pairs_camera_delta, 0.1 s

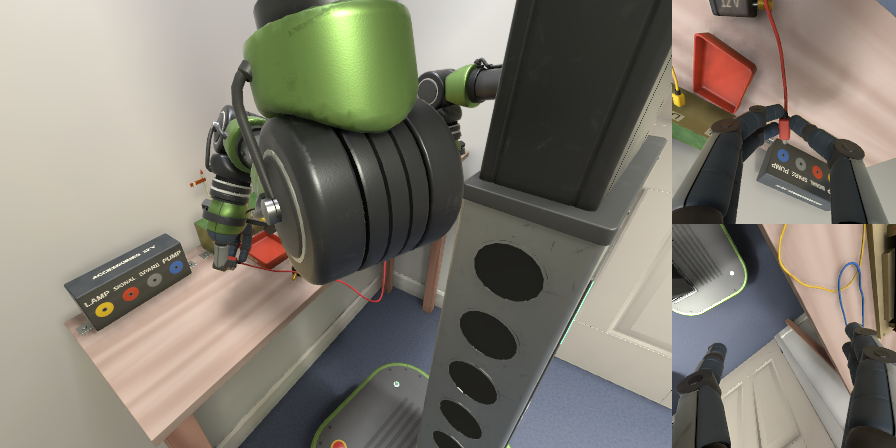R 227 -80 789, -3 61 79, -41 -73 55, 126, tips 0 -75 146, 12 74 147, -12 74 147. L -190 64 612, -15 67 73, -24 69 -68, 6, tips 0 13 144, 12 -9 146, -12 -10 147. Base. Camera 464, -5 -83 -55

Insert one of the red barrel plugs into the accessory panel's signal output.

R: index index_x=+0 index_y=+0 index_z=+0 middle middle_x=+0 middle_y=+0 middle_z=+0 | L: position x=-44 y=+19 z=-16 rotation rx=-5.2 ry=+7.1 rz=+7.0 grip=-6 thumb thumb_x=+0 thumb_y=-11 thumb_z=-5 index index_x=+0 index_y=+9 index_z=-4 middle middle_x=+0 middle_y=+10 middle_z=-4
